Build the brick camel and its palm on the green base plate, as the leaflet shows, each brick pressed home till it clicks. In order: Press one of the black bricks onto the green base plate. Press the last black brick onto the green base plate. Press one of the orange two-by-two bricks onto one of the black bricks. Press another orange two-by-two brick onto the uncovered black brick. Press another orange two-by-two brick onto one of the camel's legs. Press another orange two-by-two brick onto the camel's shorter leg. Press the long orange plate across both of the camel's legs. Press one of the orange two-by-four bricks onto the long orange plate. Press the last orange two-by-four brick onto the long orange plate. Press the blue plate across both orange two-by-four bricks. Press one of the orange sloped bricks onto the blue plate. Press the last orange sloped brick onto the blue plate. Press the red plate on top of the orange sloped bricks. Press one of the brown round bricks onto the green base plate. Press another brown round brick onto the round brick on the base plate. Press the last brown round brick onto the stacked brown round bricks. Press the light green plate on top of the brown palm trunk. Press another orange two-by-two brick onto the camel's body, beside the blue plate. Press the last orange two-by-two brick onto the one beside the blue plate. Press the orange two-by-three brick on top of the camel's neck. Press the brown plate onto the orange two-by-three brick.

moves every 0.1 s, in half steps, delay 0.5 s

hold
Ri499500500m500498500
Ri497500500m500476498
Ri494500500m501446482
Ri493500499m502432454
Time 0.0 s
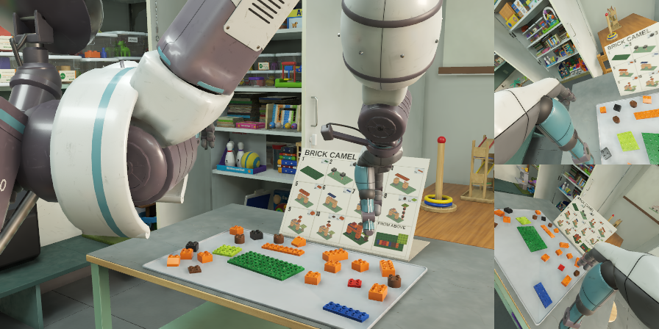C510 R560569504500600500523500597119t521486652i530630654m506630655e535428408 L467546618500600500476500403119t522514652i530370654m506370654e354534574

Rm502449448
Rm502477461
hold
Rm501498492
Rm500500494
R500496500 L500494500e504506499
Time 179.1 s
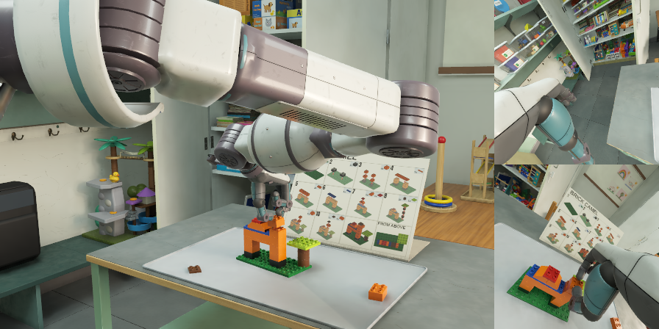C510 R517590577514599502571488569007t524538633i526576635m509556579e565517470 L392509601500600501514501401119t522514652i530370654m506370654e292497543

R508502501499500504500
R508502499498500510500
R508504499500500512500
R506504501500500512500
R504508501500500510500
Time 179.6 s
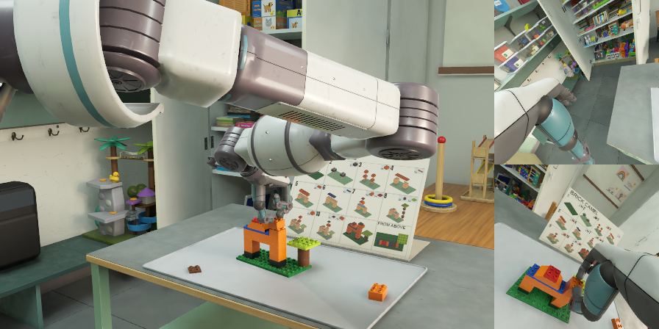C510 R517591577515599504571487569007t524538633i526576635m509556579e565518470 L392509601500600501514501401119t522514652i530370654m506370654e292497543

R502512500501500508500
R502520498
R502526498
R500532500
R500536500
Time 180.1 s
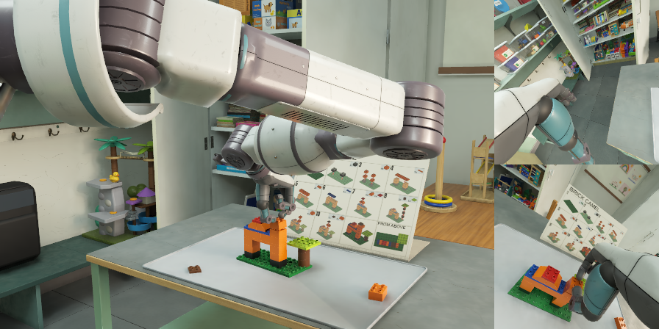C510 R519592577507600503572493569007t524538633i526576635m509556579e567517467 L392509601500600501514501401119t522514652i530370654m506370654e292497543

R500536500e495506503
hold
hold
hold
R500516500t501505500i501494499
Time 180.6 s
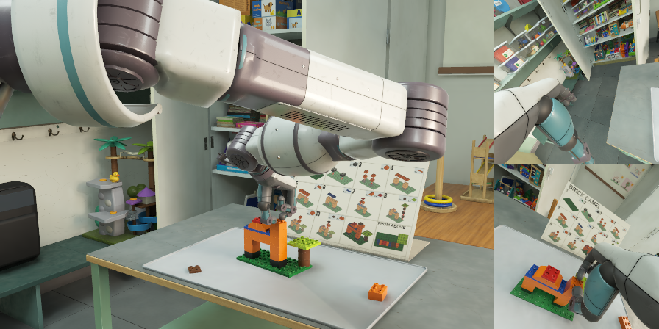C510 R519593577504600504572494569008t524538632i527576634m509556579e567518466 L392509601500600501514501401119t522514652i530370654m506370654e292497543

R500500500t500502500i500498500
R500496500t500499500i500500499
R500492500i500501500
R503482496502502500500t500498500
R509476491502508500500
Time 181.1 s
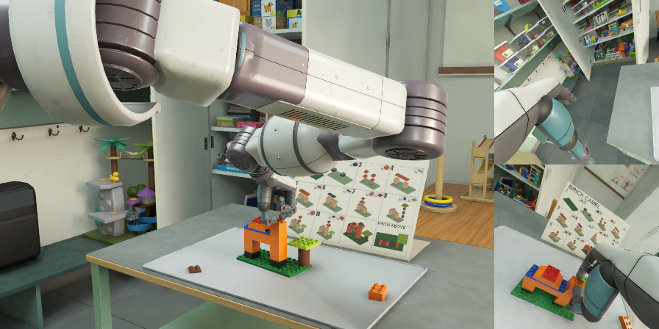C510 R519593577504600505572494569008t524538631i527577633m509556579e567517466 L391509600500600501514501401119t522514652i530370654m506370654e292497543

R523486481502516500500i500502500m500499504
R534500475500524500500t500499501i499503501m500500507
R546516464500530500500m500500507e509500483
R553524459500534500500t500499501i499502501m500500508e507502481
R556532454498536500500m500499506e507506479
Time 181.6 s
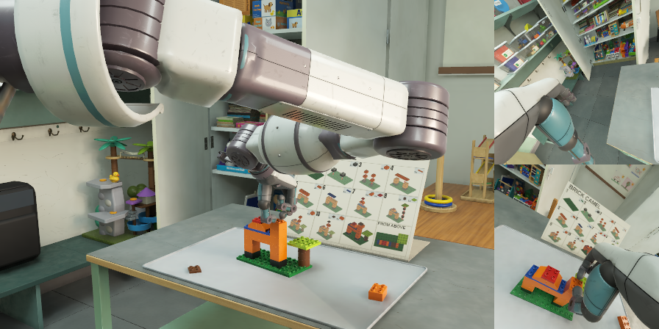C510 R519590577504600504573495568009t524537631i527577634m509556579e568516465 L392509601500600501514501401119t522514652i530370654m506370654e292496543

R555528456498538500500m500499506e505508481
R556534452498538500500t500500501e503510480
R555530456500538500500e503508478
R555530456498538500500
R555532456498538500500
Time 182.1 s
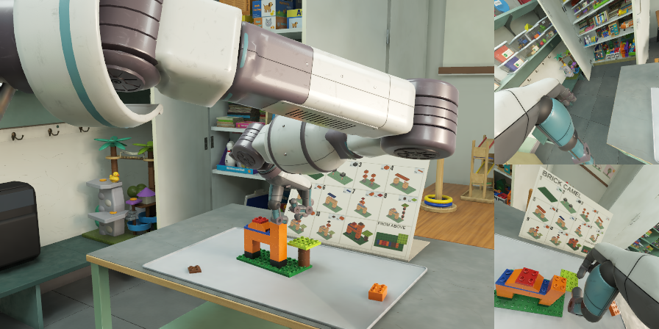C510 R528592570504600504585494552012t524536632i526580635m509555587e570516461 L392509601500600500514500401119t522514652i530370654m506370654e292497543

R557532456498538500500
R557530456500536500500
R556530454500536500500e505504481
R555530456500536500500e504502484
R555530456498538502500e504504484
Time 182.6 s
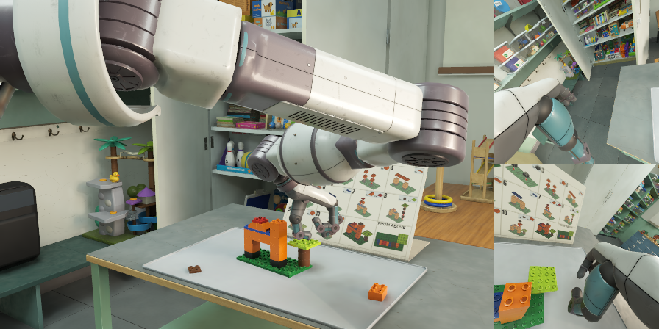C510 R542599558504600502598496521012t524535633i526581635m509554593e571518455 L392509601500600501514501401119t522514652i530370654m506370654e292496543

R555530456498538502500e503506482
R556530454498538500500e503506482
R555530456500536500500e502504484
R546532463500530500500
R536530473500522500500
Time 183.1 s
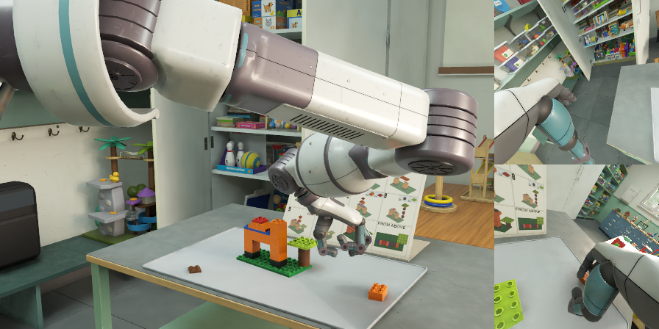C510 R557607547504600501599496488012t524535633i526581635m509554593e572520450 L392509601500600501514501401119t522514652i530370654m506370654e292496543

R521530483498514500500
R509526491
R500514498
hold
R498502500
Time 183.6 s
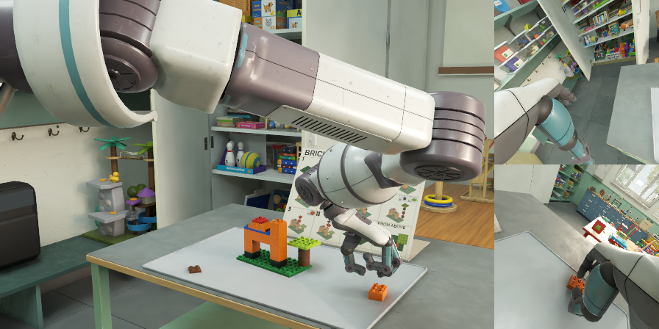C510 R571615536502600500590498457012t524535633i526581635m509554593e573521445 L392509601500600501514501401119t522514652i530370654m506370654e292497543

hold
hold
hold
Rt500503500i500497501
Rt500505500i500496501
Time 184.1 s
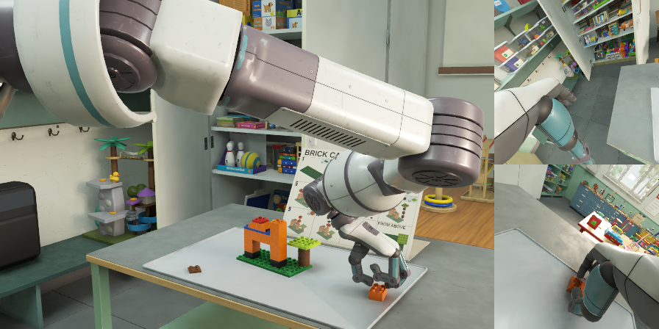C510 R573619534503600499588497452012t524535633i526581635m509554593e572523445 L392509601500600501514501401119t522514652i530370654m506370654e292497543

Ri501495500
Rt500501499i500498499
Rt501503498i501497498m500500497
Rt500503498i500497498m500499496
Rt501504498i501496498
Rt500505498m500500496
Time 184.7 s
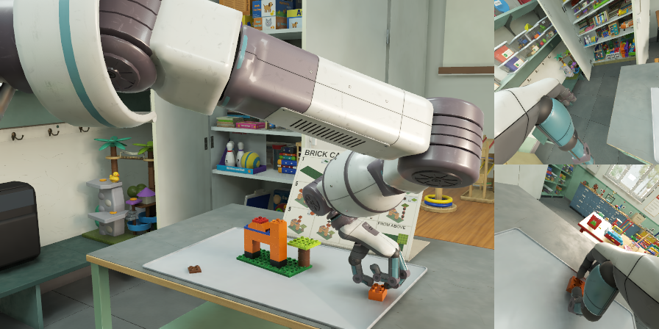C510 R573620534503600499588497452008t524538634i526578636m509554593e572523445 L392509601500600501514501401119t522514652i530370654m506370654e292497543

R500496500i501494498m500500496
R498490502t500506498m500500496
R493482505500496500500m500500496
R484474512500490500500t501507498i501493497m500500496
R472468522498480500500
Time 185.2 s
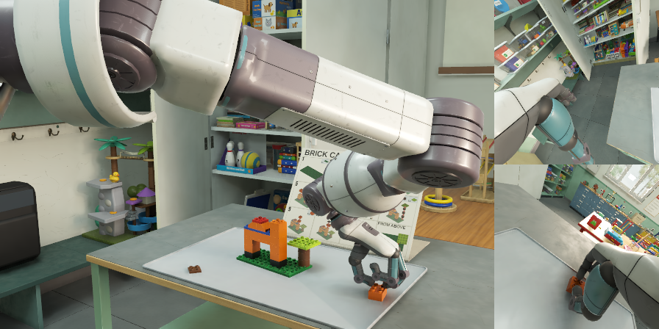C510 R573620534503600499588497452006t524539633i526577635m509554589e572523445 L392509601500600501514501401119t522514652i530370654m506370654e292497543

R459466532498472498500m500500497
R449466541496468497500
R445466542496466499500m500501498e496490524
R447464543498466500500e498486524
R449464541498466498500
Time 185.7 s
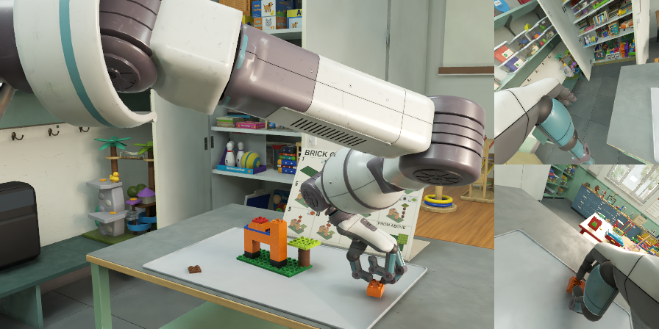C510 R572617535503600499589497455006t524539633i526577635m509554583e573522445 L392509601500600501514501401119t522514652i530370654m506370654e292497543

R448468539498466498500m500501499
R447464543498466498500
R447464543498466500500
R445466540498466500500
R447464541498466498500e496486524
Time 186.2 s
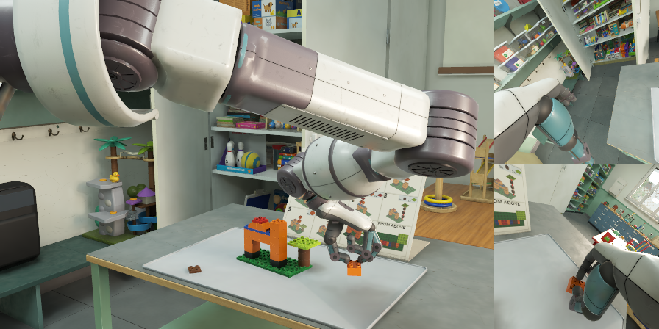C510 R560607545505600497598495481006t524539633i526577635m509555580e572520450 L392509601500600501514501401119t522514652i530370654m506370654e292496543

R447464541498466498500e496484526
R447464541498466498500e494486525
R447466541498466498500e494490523
R447464541500466498500e494488523
R447466541500466498500e494488523
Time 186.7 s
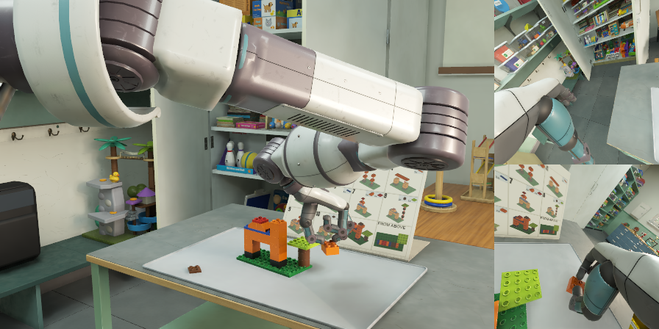C510 R545597556508600497599493514006t524539633i526577635m509556579e570518457 L392509601500600501514501401119t522514652i530370654m506370654e292497543

R447466541500466498500e494488523
R447472541498466498500e492490523
R452482537500468498500e493494521
R459488532500472498500
R468502521500478500500
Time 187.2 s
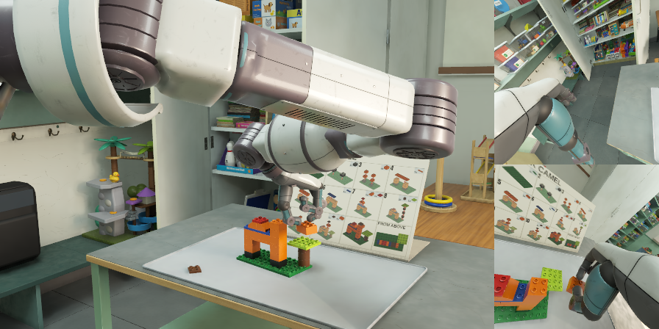C510 R532588566511599499590490543006t524539633i526577635m509556579e569515464 L392509601500600500514501401119t522514652i530370654m506370654e292496543

R477510517502484500500
R486514510
R493510503500496500500
R500500502
hold
